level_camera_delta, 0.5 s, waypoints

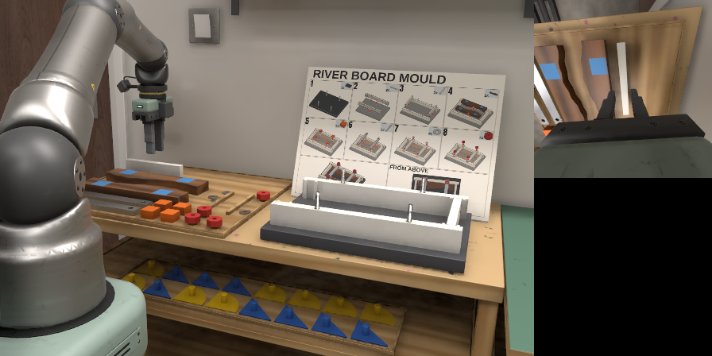R -269 289 1299, 0 100 -1, 36 1 93, 27. Base. Camera 375, 0 27 96, 100 -2 0

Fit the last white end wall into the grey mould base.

R495513504501502500500 B500500500
